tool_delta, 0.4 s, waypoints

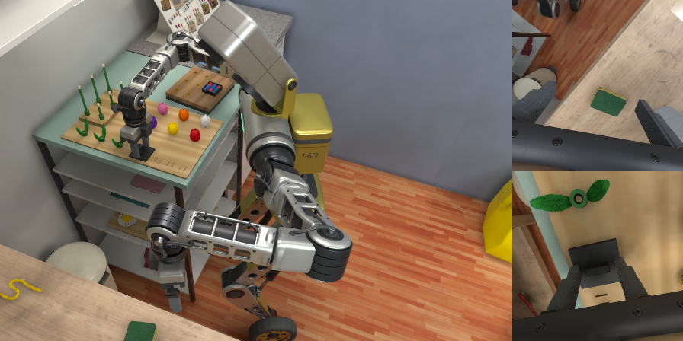R -333 1027 1019, 0 100 0, 36 0 93, 48. L -129 847 447, 0 100 0, 11 0 -99, 110. Base. Camera 1056, 4 74 67, 100 -5 0

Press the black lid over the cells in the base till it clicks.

R500500500500500502460 L500500500 B500500500
